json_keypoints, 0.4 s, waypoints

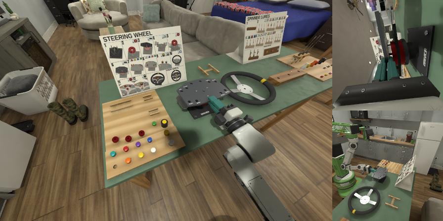R 746 -147 94, 100 0 0, 0 0 -100, 8. Base. Camera 512 166 442, 58 -24 -78, -39 -92 0
{"arm": {"points": [626.4, -147.1, 93.4, 746.4, -147.2, 107.7, 746.5, -147.2, 79.8]}, "base": [0.0, 0.0, 0.000]}

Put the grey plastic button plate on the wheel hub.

{"arm": {"points": [626.9, -147.8, 83.8, 747.0, -147.3, 93.4, 746.9, -147.2, 73.3]}, "base": [0.3, -0.2, 0.000]}
